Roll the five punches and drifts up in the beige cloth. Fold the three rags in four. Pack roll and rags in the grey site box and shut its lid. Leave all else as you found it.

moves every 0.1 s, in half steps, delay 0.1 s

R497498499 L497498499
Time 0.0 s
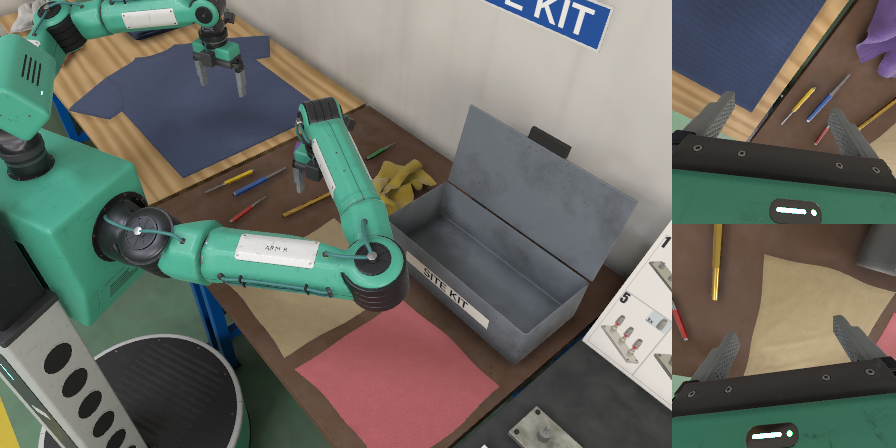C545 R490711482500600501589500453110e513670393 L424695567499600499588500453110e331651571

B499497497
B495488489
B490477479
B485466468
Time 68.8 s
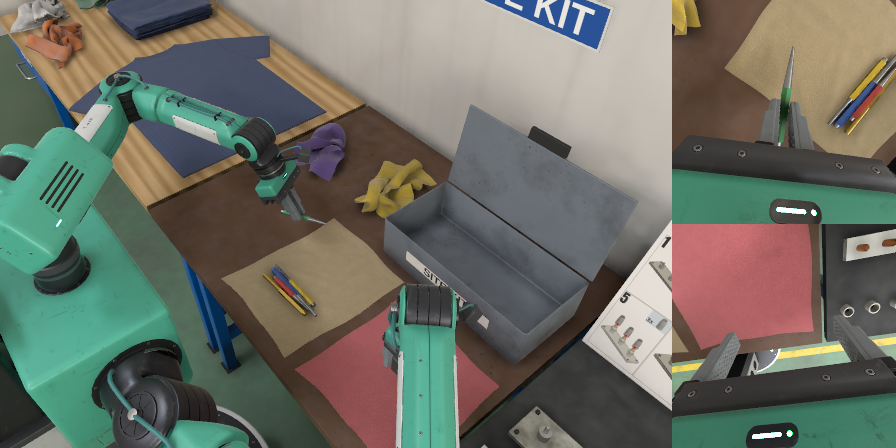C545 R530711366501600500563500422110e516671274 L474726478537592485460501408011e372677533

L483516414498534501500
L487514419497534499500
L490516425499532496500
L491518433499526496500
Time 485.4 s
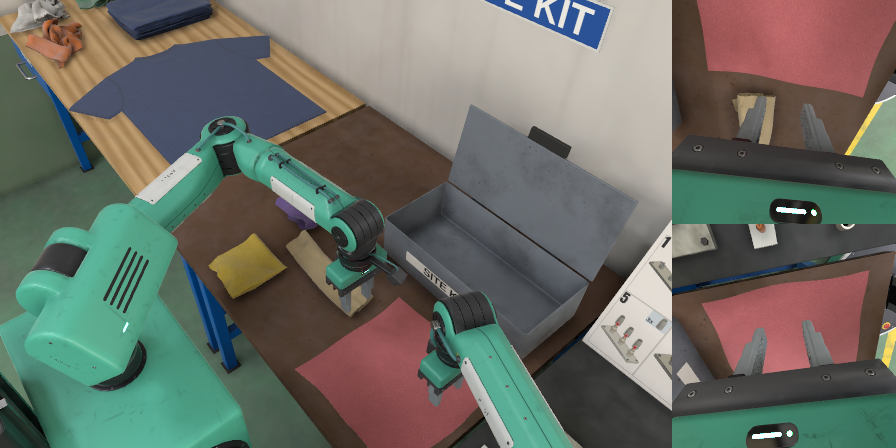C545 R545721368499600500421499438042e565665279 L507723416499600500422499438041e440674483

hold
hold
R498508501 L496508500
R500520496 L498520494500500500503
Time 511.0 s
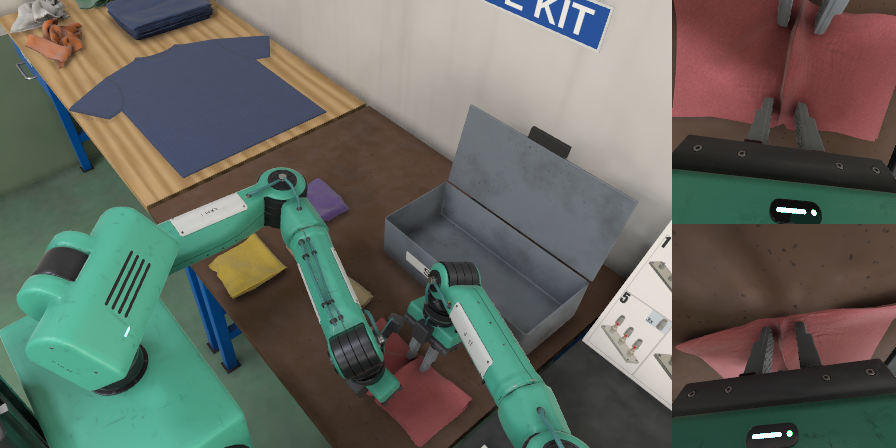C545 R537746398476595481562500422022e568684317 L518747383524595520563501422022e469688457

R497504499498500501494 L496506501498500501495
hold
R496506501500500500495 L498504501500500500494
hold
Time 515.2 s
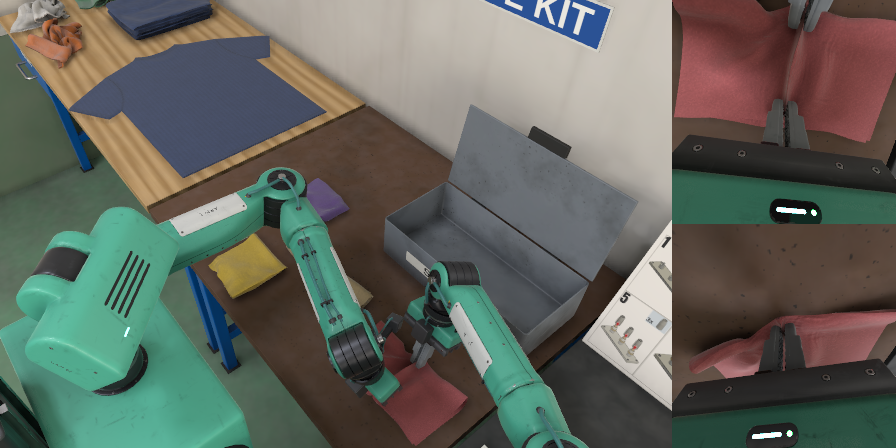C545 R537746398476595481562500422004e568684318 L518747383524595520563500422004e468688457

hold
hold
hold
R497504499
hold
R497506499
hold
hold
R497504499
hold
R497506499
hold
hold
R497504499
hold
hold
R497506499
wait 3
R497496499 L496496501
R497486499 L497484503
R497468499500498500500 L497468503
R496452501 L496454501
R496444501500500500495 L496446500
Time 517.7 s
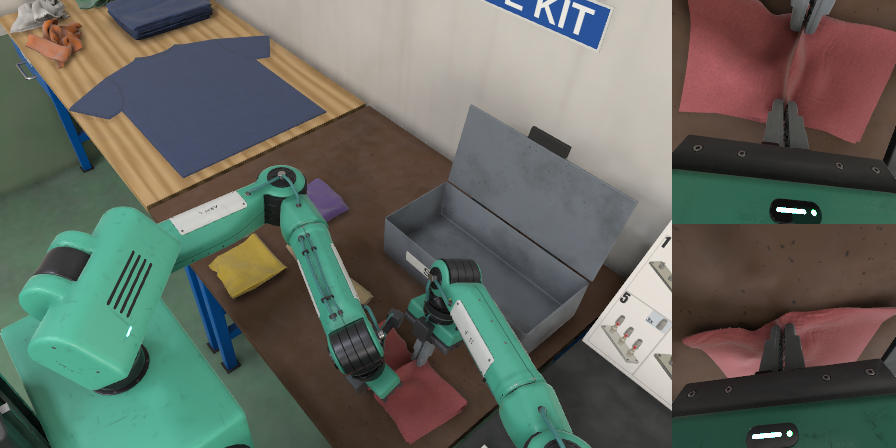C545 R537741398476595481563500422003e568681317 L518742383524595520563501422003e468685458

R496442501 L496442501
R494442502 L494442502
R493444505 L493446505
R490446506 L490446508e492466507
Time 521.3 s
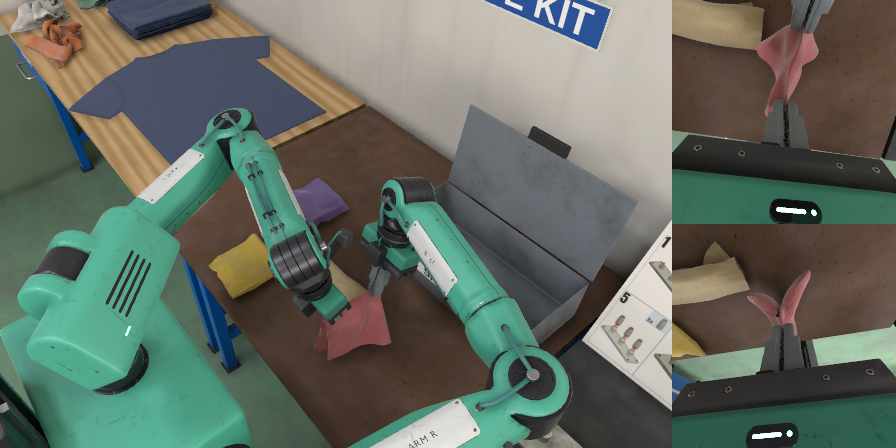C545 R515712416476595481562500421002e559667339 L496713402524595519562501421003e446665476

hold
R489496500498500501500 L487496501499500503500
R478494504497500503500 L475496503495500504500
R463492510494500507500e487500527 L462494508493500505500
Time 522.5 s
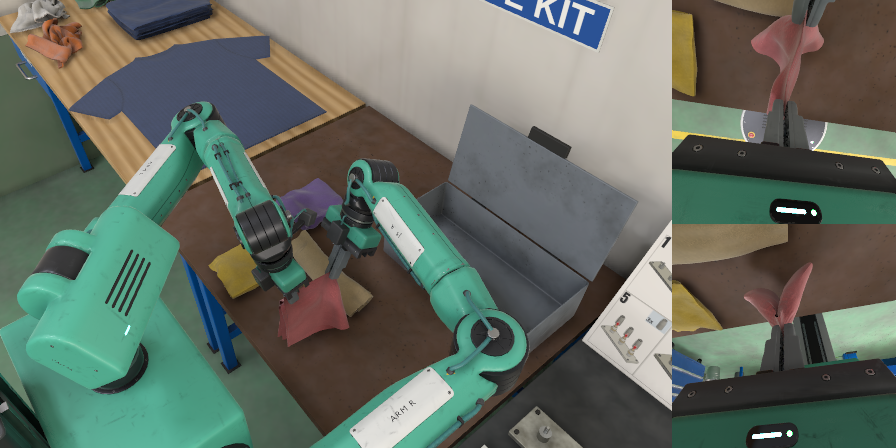C545 R491711428463588471562500422002e547670360 L473712414512599509561500421003e420670490

R482516514 L479518513499500503500
R506520489 L504520488
R526524468e525506471 L524524467502500499500e544504487
R538526455503500497500e534504456 L536526454
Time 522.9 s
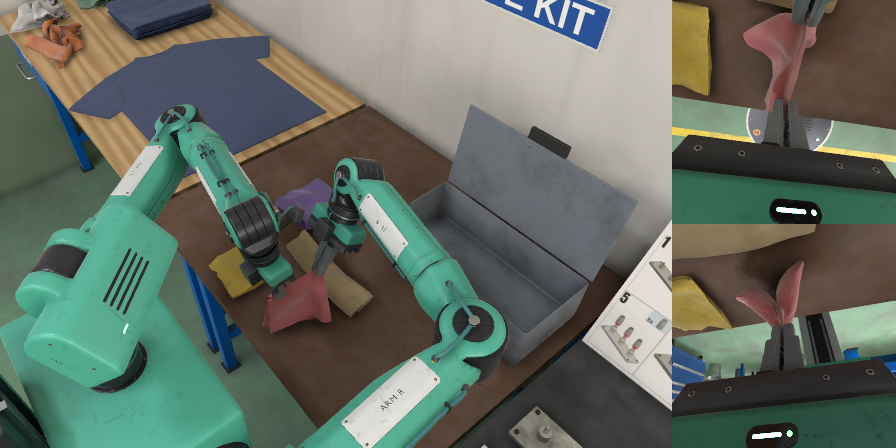C545 R487715430462588470562500422002e546672361 L469716416511599507561499421003e418673491

R540524450504500494500 L538524449503500497500
R539522452505500496500 L537522451505500496500
R537518457506500498500 L536518454505500496500
R537514457506500498500 L536516456506500498500
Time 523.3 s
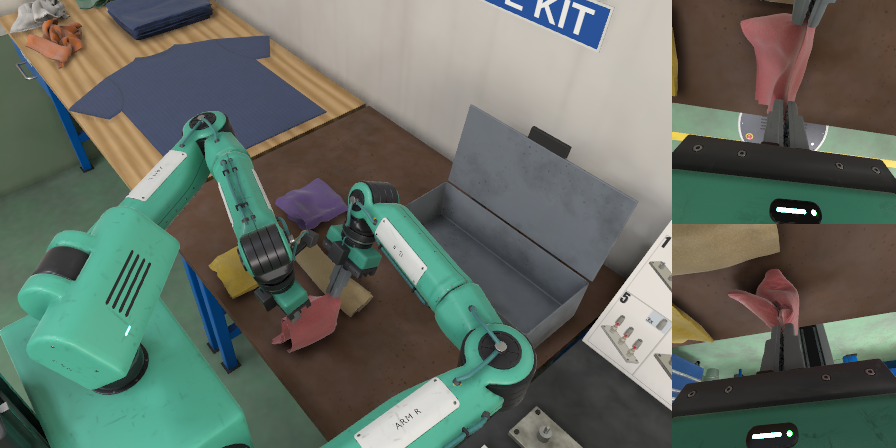C545 R495720420465589473562500421002e554674351 L477721406512599510561501421003e433673485

R540512459507500497500 L539514457508500499500
R540512459510500498500 L540512459508500499500
R540512460511500500500 L540512459510500498500
R538514461509500501500 L538514459511500500500e562486454
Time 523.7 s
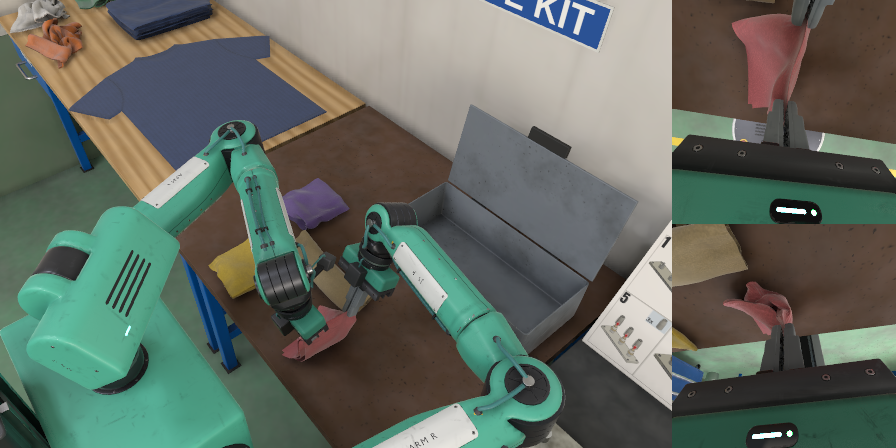C545 R504724412466591478562504421002e561676339 L485725398513598516561504421003e448673477

R539516463509500501500 L538516461509500501500e555460448
R538516466511502500500 L539516463509500501500e549464450
R538516466511502500500 L540516465511502500500
R539516468511500500500e517512440 L540516465511502500500
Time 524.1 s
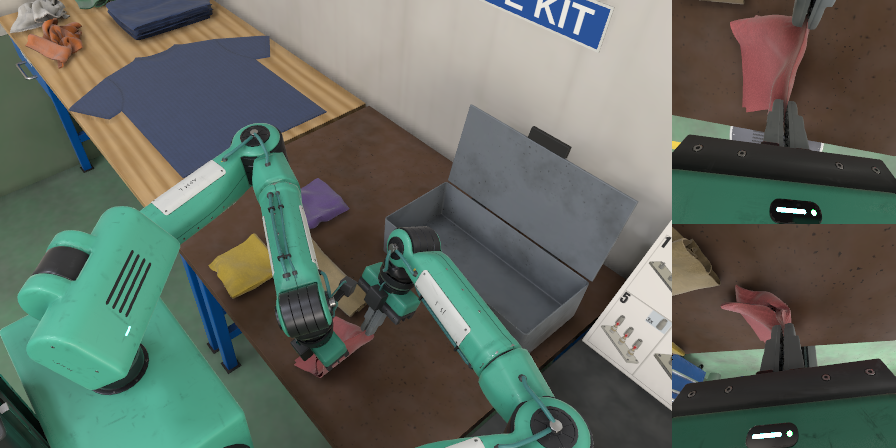C545 R513727404465593485561511422002e566679325 L494729389513596523561511422003e460667465

R537518468512500502500e513508441 L539518468511500500500
R537518468510500505500 L537518468512500502500
R537520468510500505500 L537520468510502505500
R538522470512502504500 L539520468510502505500e538496444
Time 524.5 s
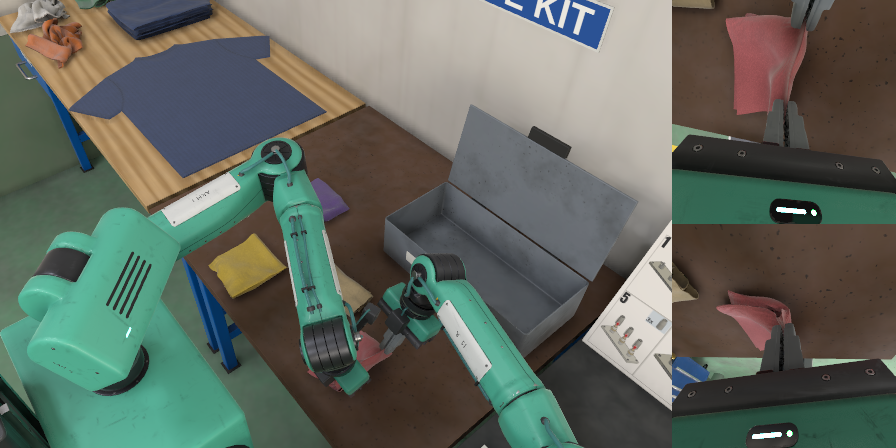C545 R523732395463593494561519423002e569683308 L504733381511594532560520423003e473668450

R538522470513502506500 L538522470513500506500e538476433
R534522472512500508500 L535522473511500506500e533478436
R529524476511500506500 L529522476511500506500
R525522482511500506500 L524522480509500507500
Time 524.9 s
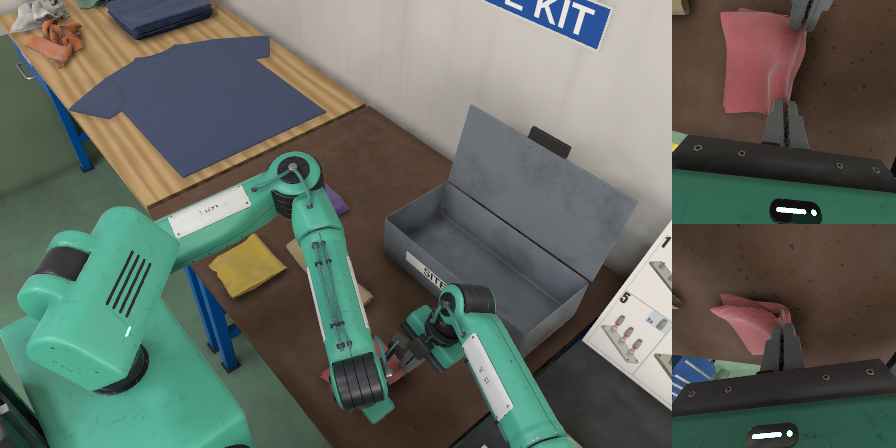C545 R530737389459591502559529425002e569686297 L511738375507591540559528424003e479664439

R519522484509500507500 L519522484509500507500
R515518488507500508500 L515518488509502507500
R510512492506500504500 L510512492506502504500
R503506497 L503506497503500501500
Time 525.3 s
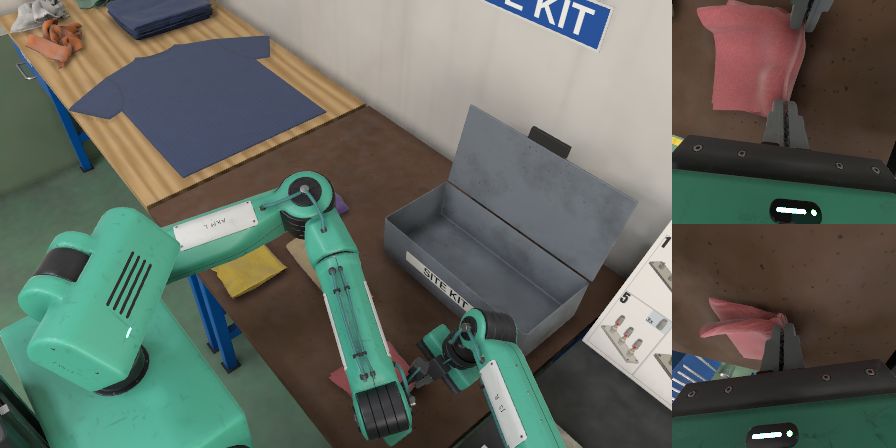C545 R535742385454588509557537427002e569691288 L517743371502588547557537427003e484667429

hold
R498500501500500500500
hold
hold
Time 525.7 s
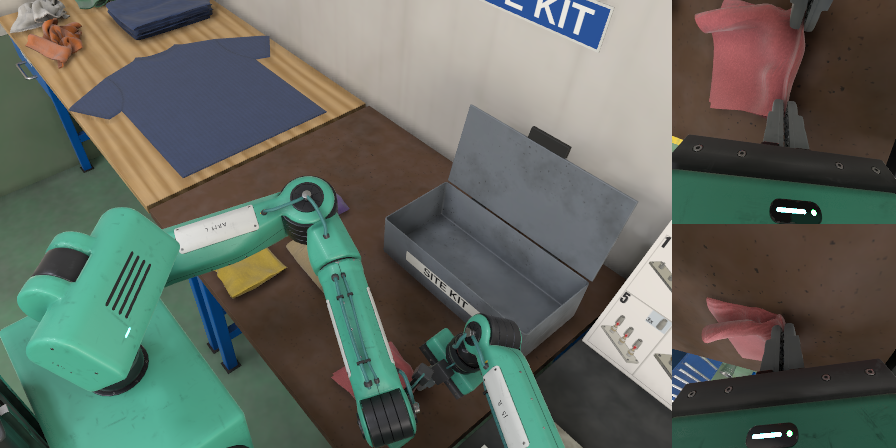C545 R536743385453588510557539428002e568691287 L517744371502588548557539427003e484668428

hold
hold
L496500501
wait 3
R497500499500500500510 L498498501500500500510
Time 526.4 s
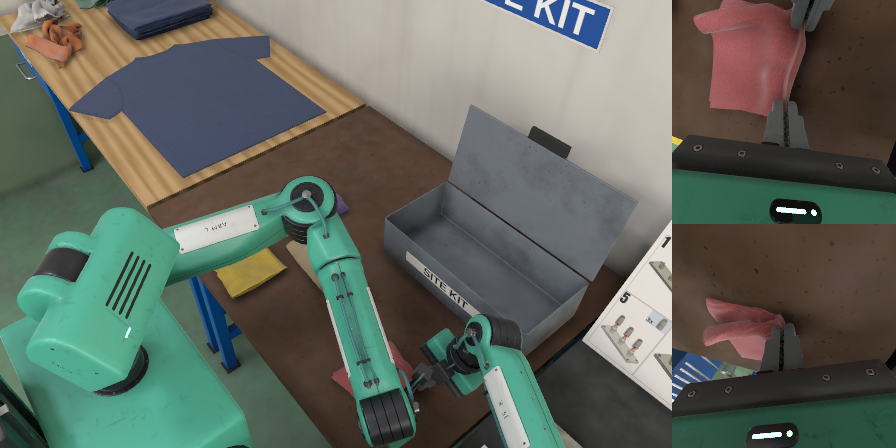C545 R536743385453588510557539428002e568691287 L517744371502588548557539427003e484668428

R497498499500500500516 L499498498500500500515
R499498498
R499496498500500500509 L501496497501500502509
R501496497 L501496497
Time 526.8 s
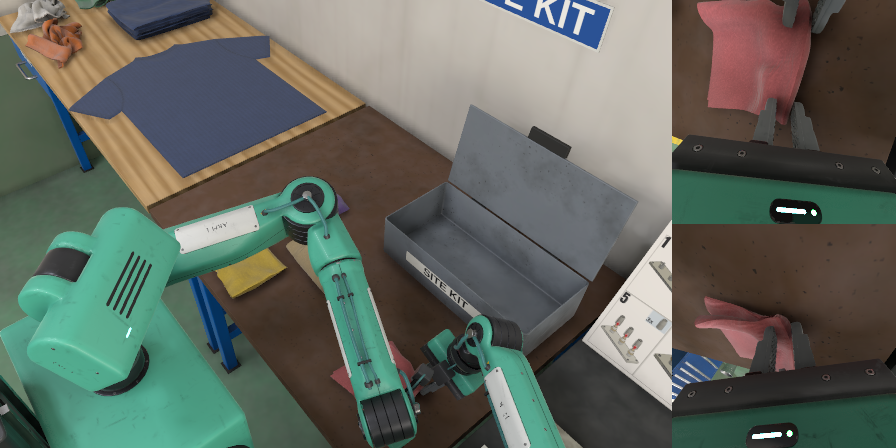C545 R536743385453588510557539428026e568691286 L517744370501588548556539427027e485668427

R502496495 L502496495
R505496491499502498500 L506496489499500498500
R507494486497502497500 L509494484499500496500
R515492477491500495500 L515492477493500494500
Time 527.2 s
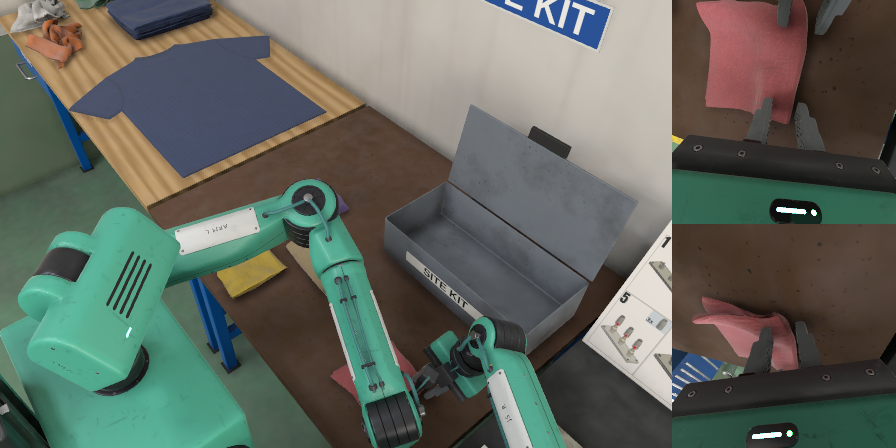C545 R538743383453588510556538427027e568691285 L519744369501588548556539427027e485668426

R521490472488500492503 L519488473488500492503
R520486479487500490500 L515486477487500490500
R511480489487500490503 L507482486487502488505
R507466502485506489500 L496468501484506487500
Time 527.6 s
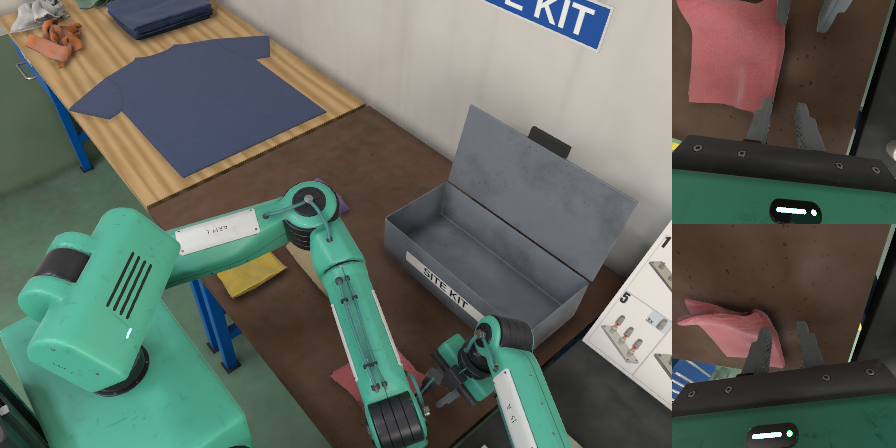C545 R542740378459591501559527424032e568687284 L523741363508592539559527424027e485668426

R506454510482512488500 L487454511482512486507
R507446517482514488500 L481444518482516488500e466472567
R508442516482516488500e503458540 L479442519483518490500e464474566
R505452513486514491500 L484454515486514491500e469486553
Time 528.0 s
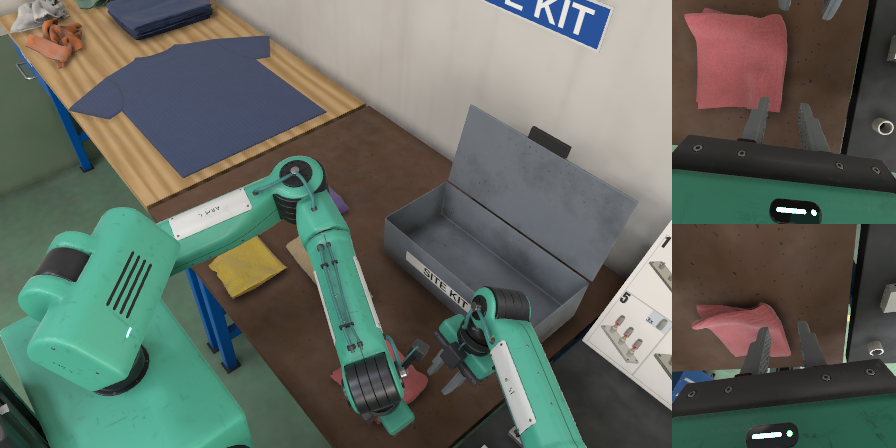C545 R544730381467594494553513416032e569682290 L520731366519595526553513416034e480664436

R504466509491512493503 L490466513491510493500
R502484506496506495500 L494484507
L496494501
L497498499500500500500
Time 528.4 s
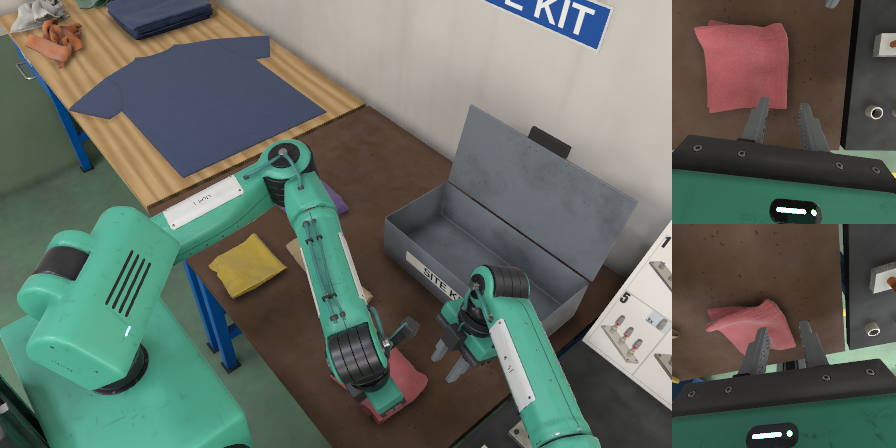C545 R545724382470595490547506412035e569676295 L519725368524595519548506412034e475661445

hold
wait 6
R496498501
hold
hold
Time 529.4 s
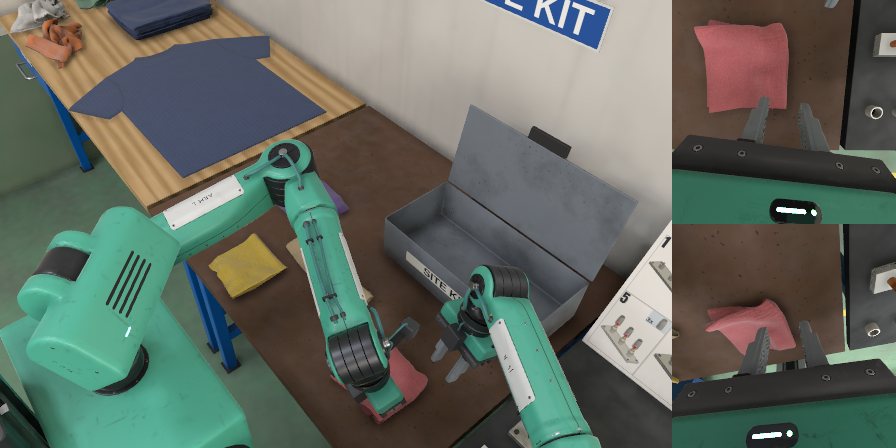C545 R545724382470595490547506412035e569676295 L519725368524595519548506412034e475661445

hold
B504499500
B514499500
B526500500
R502502506498500501500 B533500500
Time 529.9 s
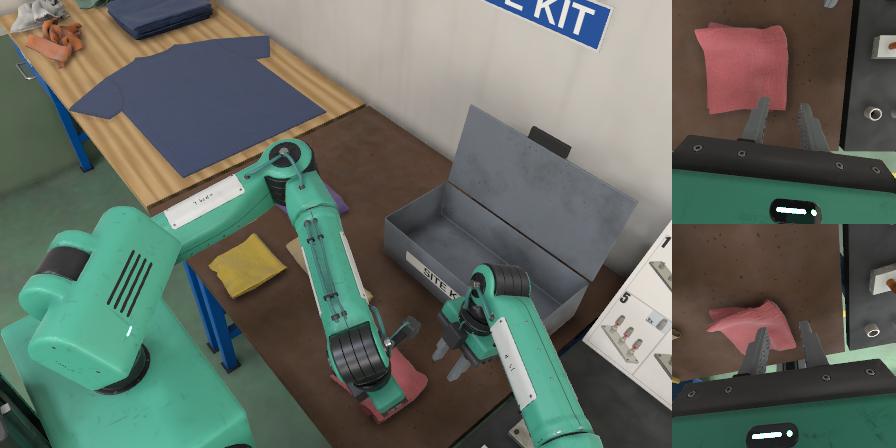C545 R547724383471595491547506412035e572676296 L520725369525595520548506412034e477661446

B529500500
B517500500
hold
hold
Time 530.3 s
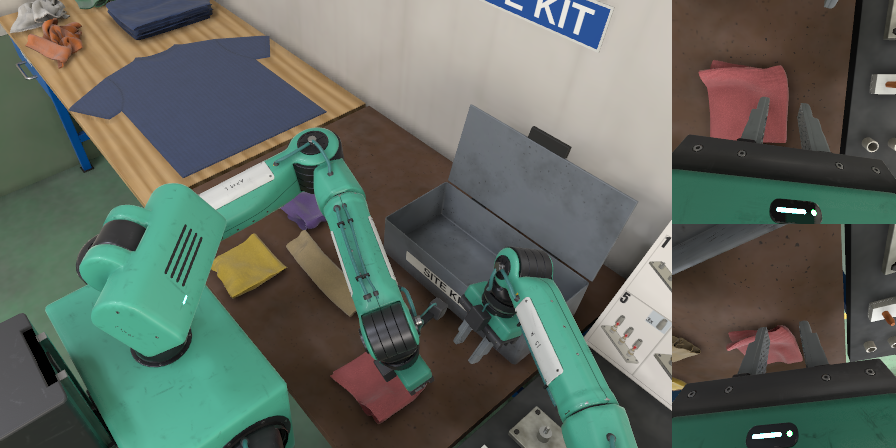C545 R557725392470595489547505412035e581676304 L531726378524595519548506412034e486661454

hold
hold
hold
hold
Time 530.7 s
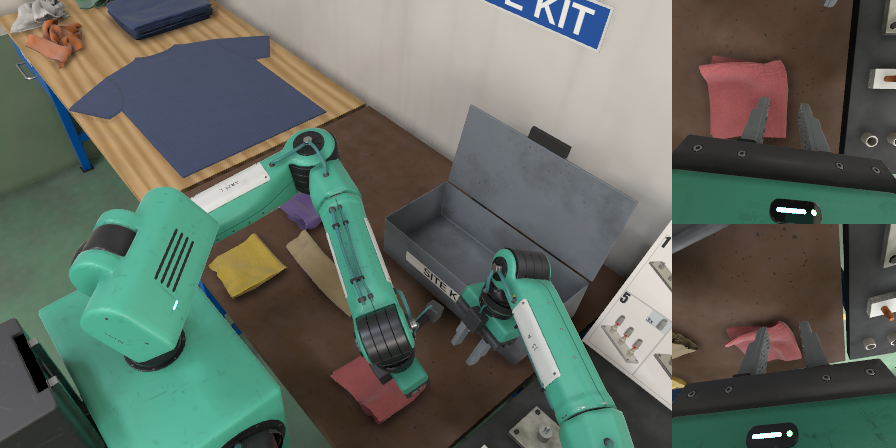C545 R556724391470595490547505412035e580676304 L530725377524595519548506412034e486661453

hold
hold
hold
L496498501
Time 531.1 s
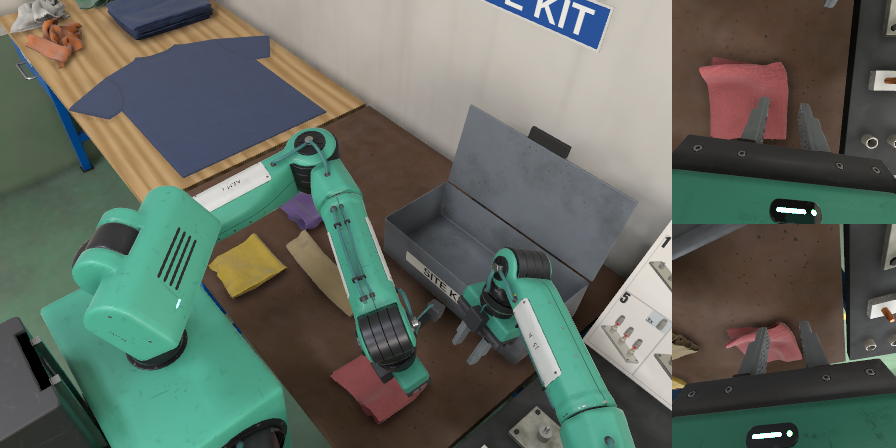C545 R556724391470595490547505412035e580676304 L530725377524595519548506412034e486661453

R493498498 L488496509498498501500
R488496496501498497503 L478492520496498501504
R480494493504496494500 L462486534495496504500
R475494491506496493505 L448482548494494507506
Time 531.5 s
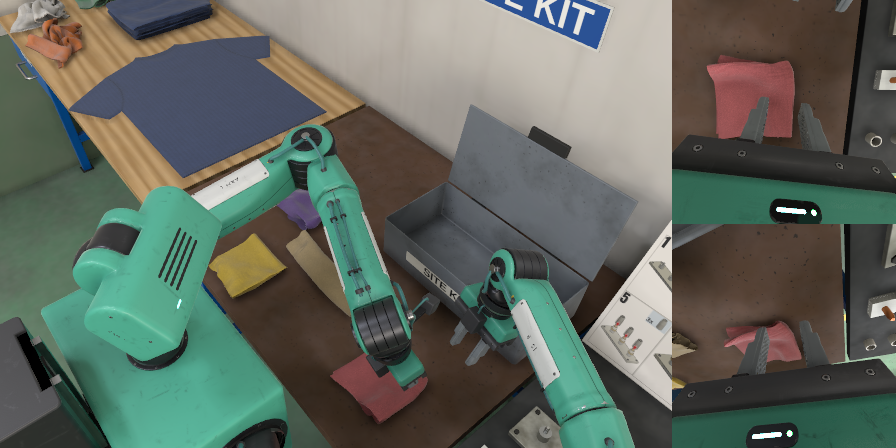C545 R555724390472595490548505413038e580676304 L527724380523596518549505413038e485661456

R471494488506496493500 L435480560492494507500
R469494486505496491500 L429478565490494508500
R466496485505496491500 L426480568490494508500e424500575
R466496485506496493504 L426484568493492509504
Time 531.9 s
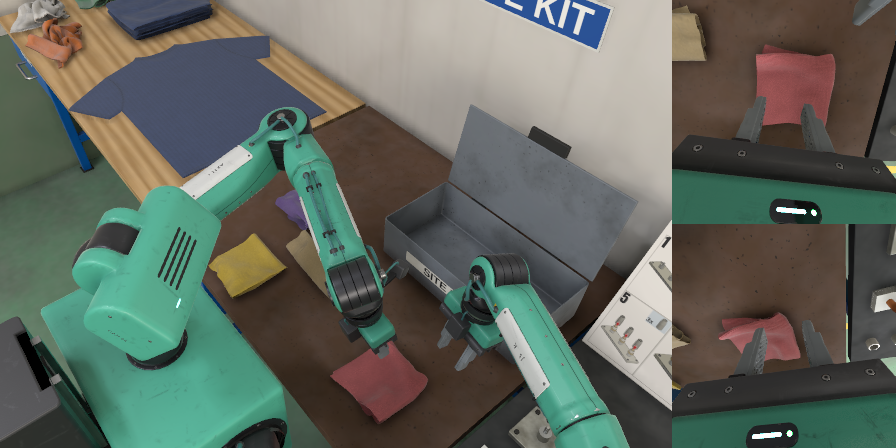C545 R548723388478597494552506415042e580675301 L513720393517598512553502415042e473662471

R469496486506496493500 L428488567493494509500
R471498488506496493500 L432494563494496507500
R474502489504496494500 L434502561496496506500
R474504489504496494500 L432508561497496508500
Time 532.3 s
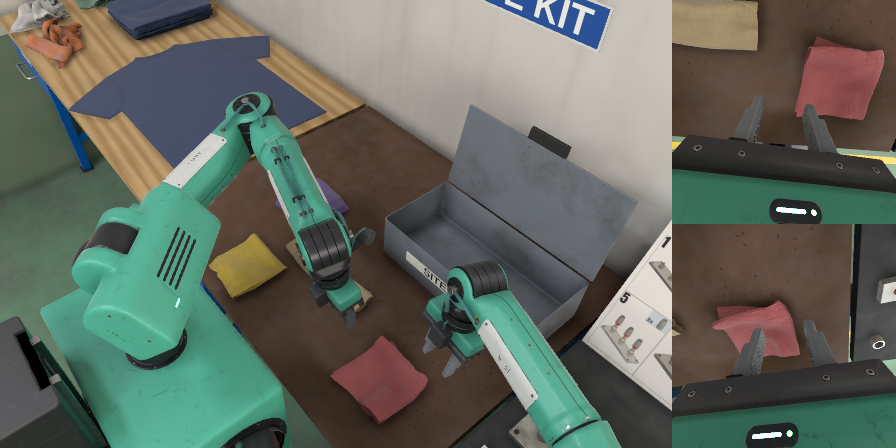C545 R542723385484599498555507417046e580675298 L496718410511599508556500417046e450664489

R472510489505496496500 L429512566497496510500
R472514489507496495503 L426518568499496509503
R471518488506496493500 L422522569500496506500e386522538
R473518487504496494500 L423524571500496506500e382518527
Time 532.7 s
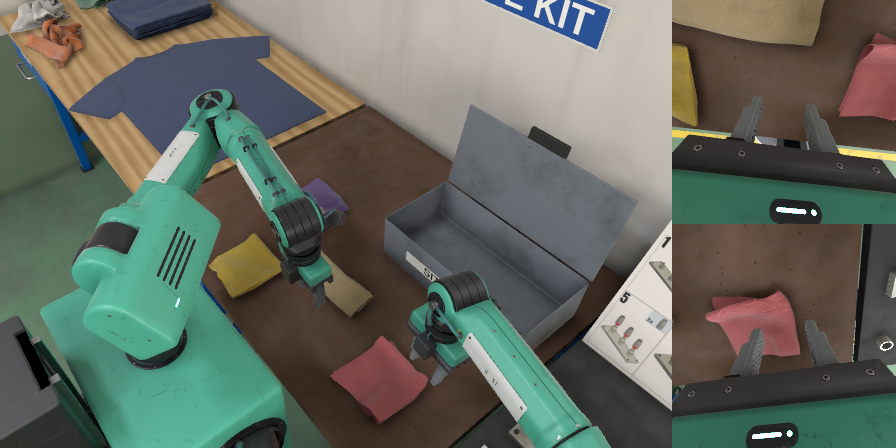C545 R537726383488599502557509418049e580676296 L482722423505600506558502419049e434668497

R473520487504498494500e499502503 L426526568501496508500
R476522488504498494500 L429526565501496508500
R479520489505496496500 L435524560501498508500
R479520489503496497500 L442524555501498508500
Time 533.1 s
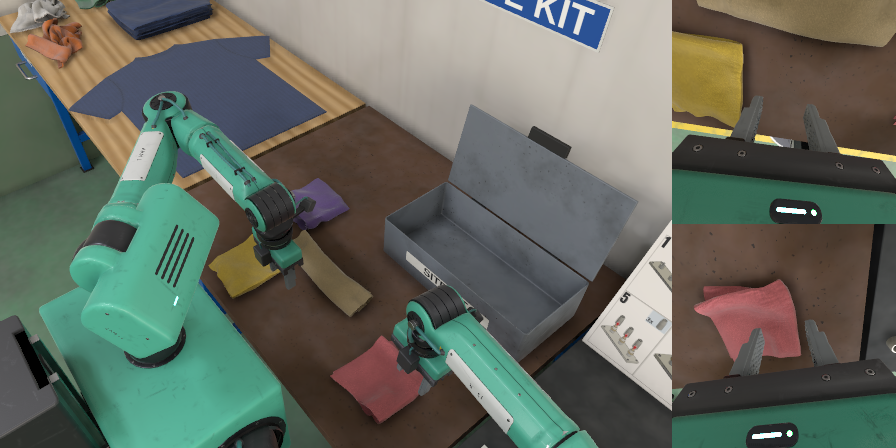C545 R531731380492600505560508420049e580676296 L466728439500600506560505420049e407672503

R482516492503498497500 L451520545500498506500
R486514493 L459516538501498504500
R491510493501500497500 L469512525501498504500
R494506496 L482506514
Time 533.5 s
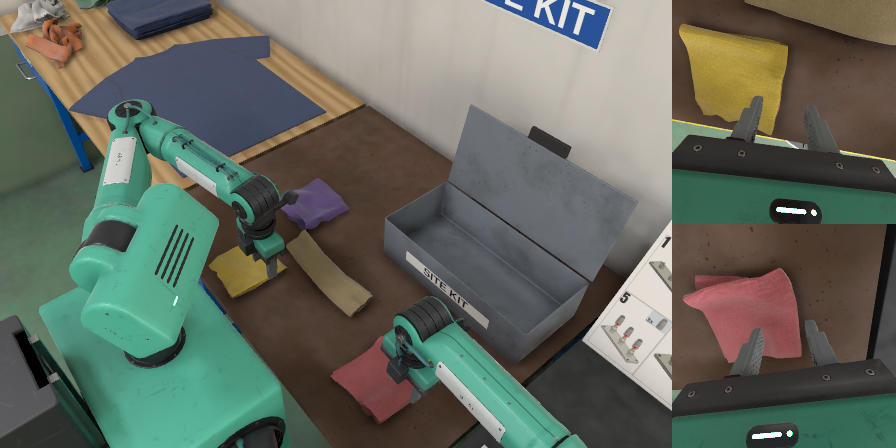C545 R528735379494600506561509421049e580679296 L456732449496600506561508421049e387676502

L492502507
hold
hold
hold
hold
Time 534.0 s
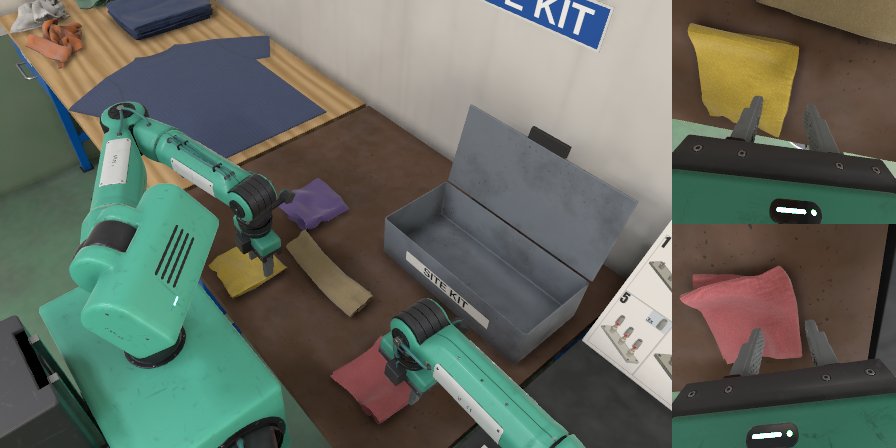C545 R527735379495600506561508421049e580679297 L455733450495600506561508421049e383677502

R496508501502498499508
R495520504499498498513
R495528504
R497530503499500498500
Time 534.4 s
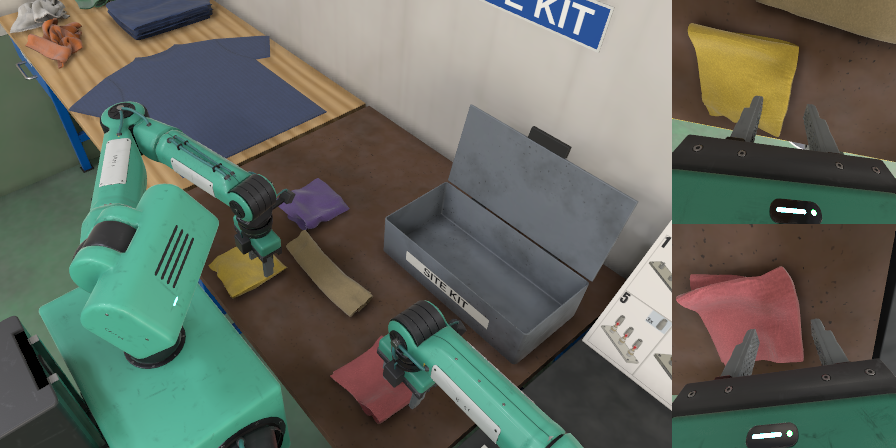C545 R527738379495600506562508422062e580680298 L455733450495600507561508421049e383677502

R498524501
R497518499
R499514498
R499510498
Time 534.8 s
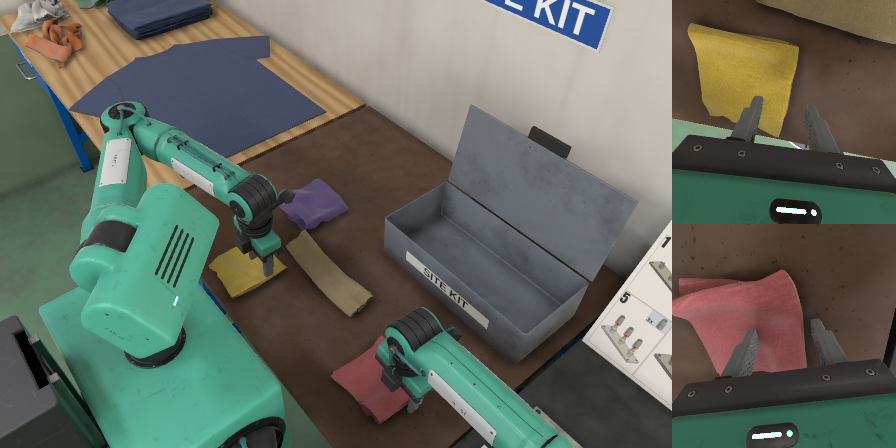C545 R526744380496600506562507422062e580683300 L455733450495600506561508421049e383677502

R499504498
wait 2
R499500498
R499502498
R499504498
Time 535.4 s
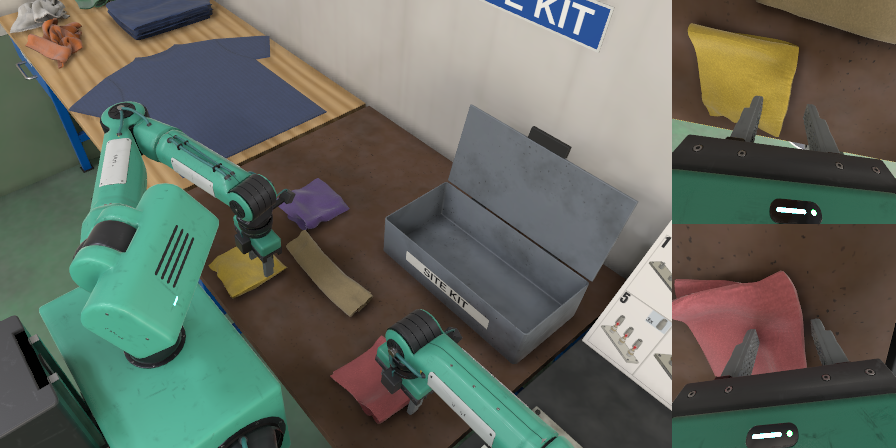C545 R527745380496600506562507422062e580684299 L455733450495600506561508421049e383677502

R499504498
R499504498
R499504498
R497504499
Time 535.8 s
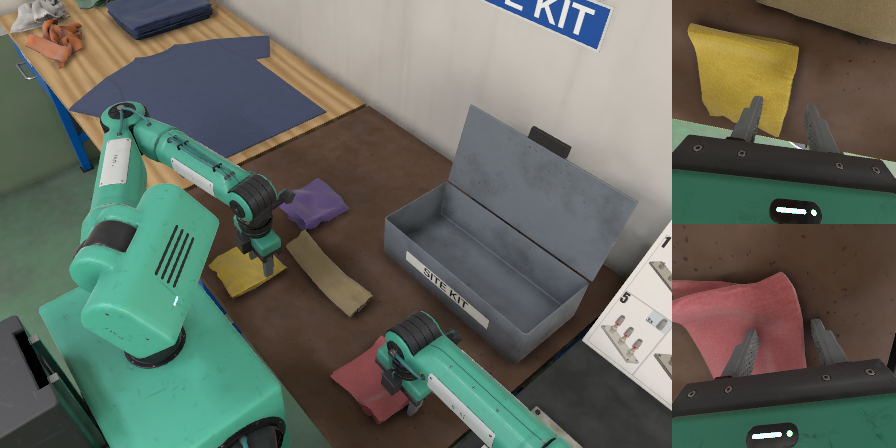C545 R527746380496600506562507422062e580685299 L455733450495600506561508421049e383677502

hold
R498504501501500502495
hold
R496504501501500502494
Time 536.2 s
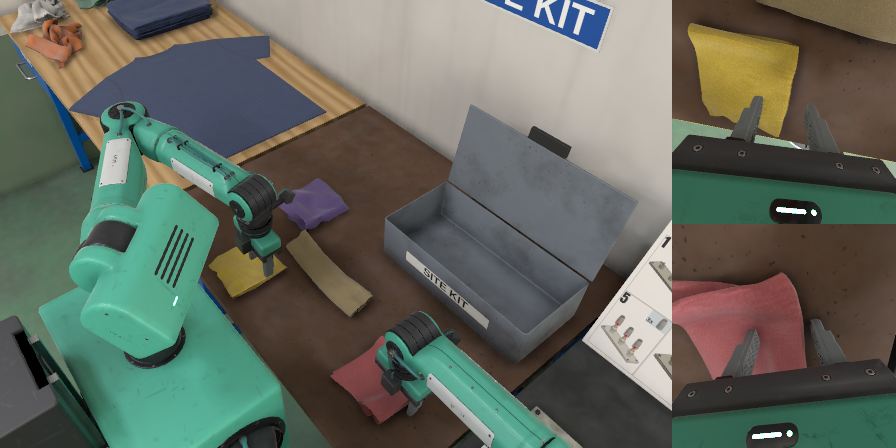C545 R527746380496600505562507422058e580685300 L455733450495600507561508421049e383677502

hold
R494502502
hold
R494502502503500501493
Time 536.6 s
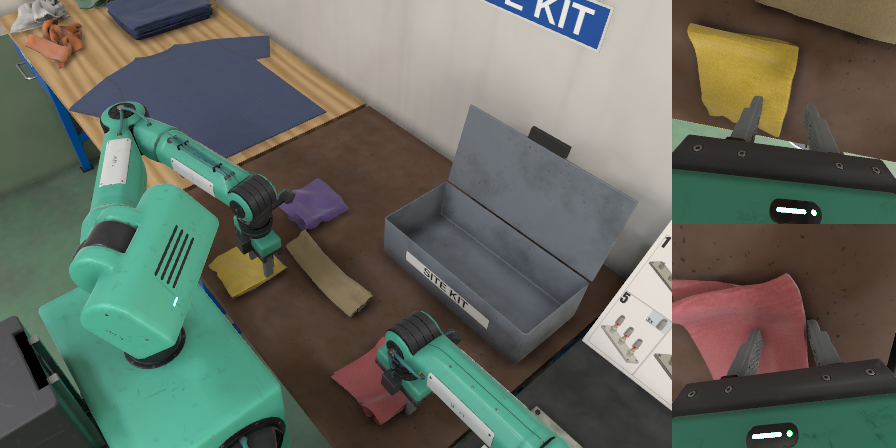C545 R527747380496600505561506421052e580685300 L455733450495600507561508421049e383677502

hold
R496502501501500502492
R497504503
R496504501500498500495
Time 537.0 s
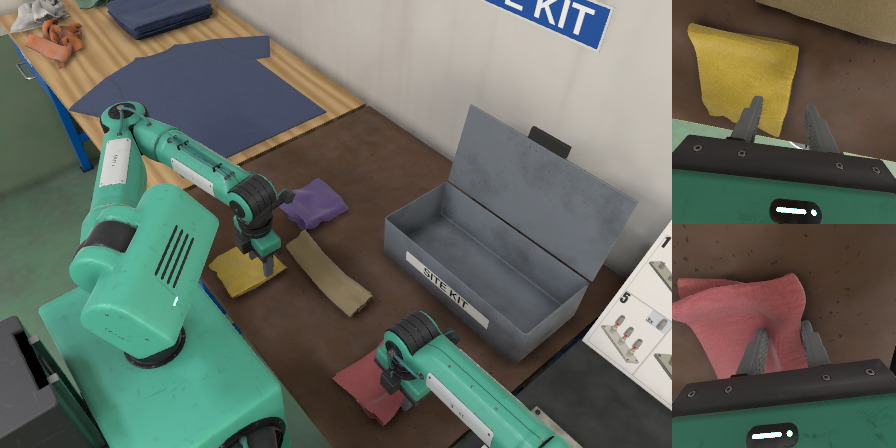C545 R526747380496600506561507421038e580685300 L455733450495600506561508421049e383677502

R496502501
R498502501500500500500
R498504501
R497504499500500500495
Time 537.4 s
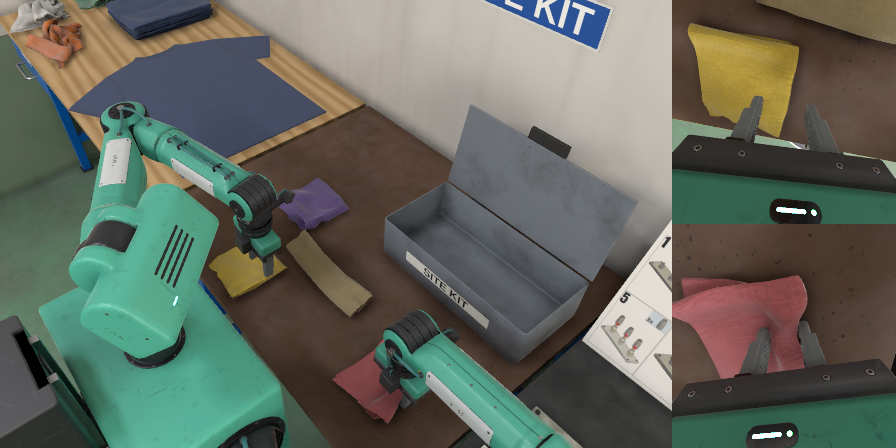C545 R526747381496600506562507422033e580685301 L455733450495600506561508421049e383677502

hold
R497504499500500500493
hold
R497504499500500500494
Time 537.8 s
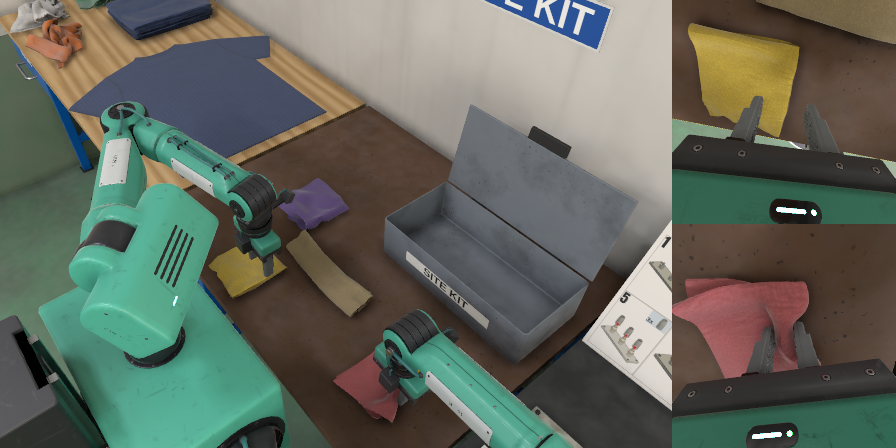C545 R525747381496600507562508422022e580686301 L455733450495600506561508421049e383677502

R498504501
hold
hold
R497504499497500499494
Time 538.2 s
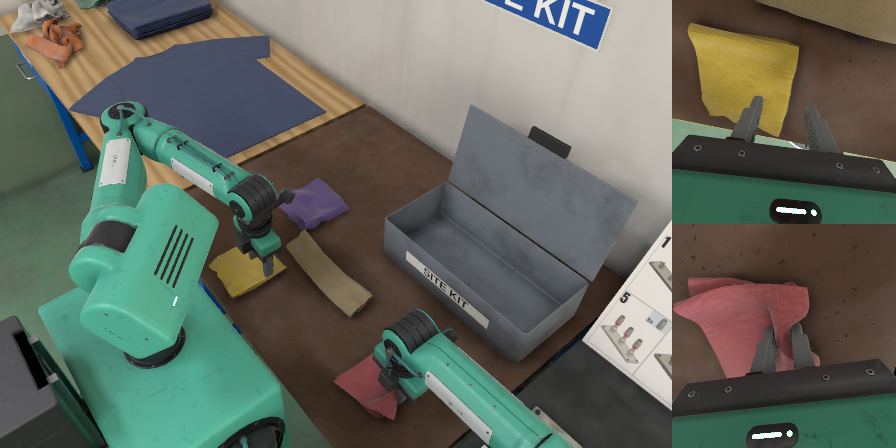C545 R525746382496600507562508422017e580686301 L455733450495600506561508421049e383677502

hold
R498502501500500500494
R496504501500500500494
R496504501
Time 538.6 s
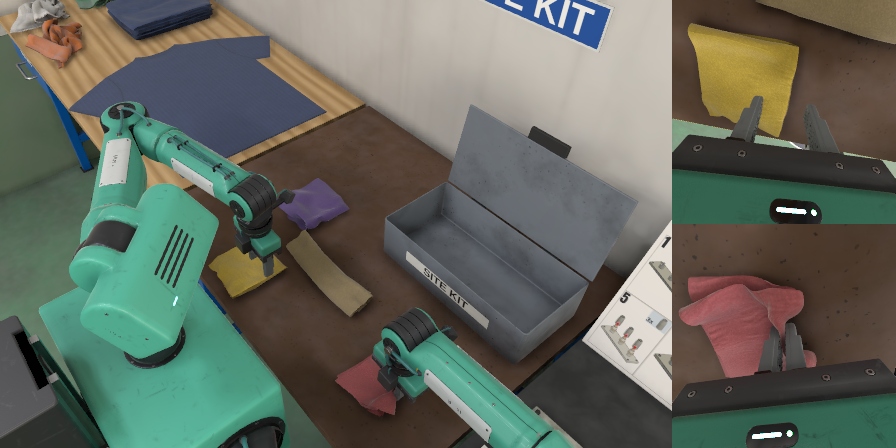C545 R525746382496600506562507422005e580686302 L455733450495600506561508421049e383677502

hold
hold
R497504499500500500490
hold
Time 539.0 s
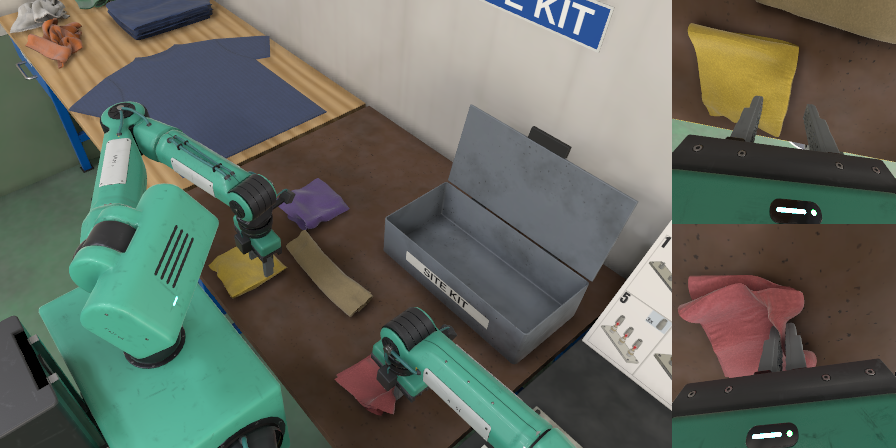C545 R525746382496600506562507422004e580686303 L455733450495600506561508421049e383677502

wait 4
R498494501
R495482504498500501500
R494464507497500499500
R491452510497500497500
